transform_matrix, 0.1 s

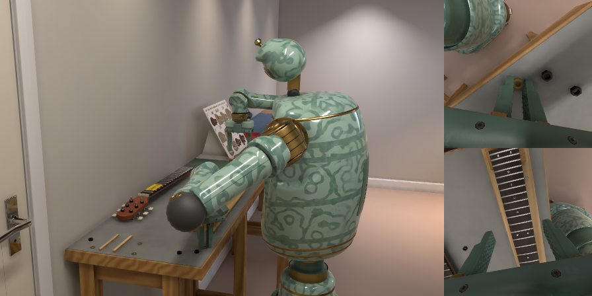R 339 -470 162, 0 0 -100, -100 1 0, 70. L 296 171 12, 1 1 -100, 78 63 1, 14. Base. Camera -90 1447 606, 25 -94 -22, -97 -26 1
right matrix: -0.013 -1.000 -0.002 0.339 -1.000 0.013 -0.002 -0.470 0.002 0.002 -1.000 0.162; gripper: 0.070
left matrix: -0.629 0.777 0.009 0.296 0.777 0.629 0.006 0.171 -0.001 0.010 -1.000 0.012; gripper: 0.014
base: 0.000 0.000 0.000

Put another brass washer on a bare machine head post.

left matrix: -0.642 0.766 0.008 0.297 0.766 0.642 0.006 0.170 0.000 0.010 -1.000 0.024; gripper: 0.000
